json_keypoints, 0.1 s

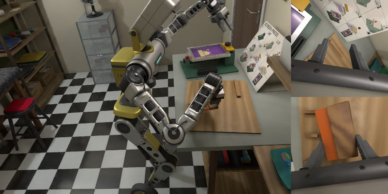R 377 -50 88, -9 41 -91, 93 36 7, 69. L 422 375 317, 55 2 -83, 67 -61 42, 49. Base. Camera 466 -1007 836, -34 74 -58, 94 32 -13
{"right": {"points": [388.0, -99.2, 197.4, 335.7, -66.4, 85.3, 418.5, -34.4, 91.3]}, "left": {"points": [356.0, 372.9, 416.9, 445.0, 354.0, 331.4, 399.1, 396.4, 302.1]}, "base": [0.0, 0.0, 0.000]}

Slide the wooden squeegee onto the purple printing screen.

{"right": {"points": [396.0, -96.5, 206.7, 347.7, -64.1, 94.5, 416.3, -26.1, 103.8]}, "left": {"points": [357.4, 347.1, 408.9, 438.4, 310.7, 321.1, 397.3, 357.3, 291.0]}, "base": [-0.1, 0.0, 0.000]}
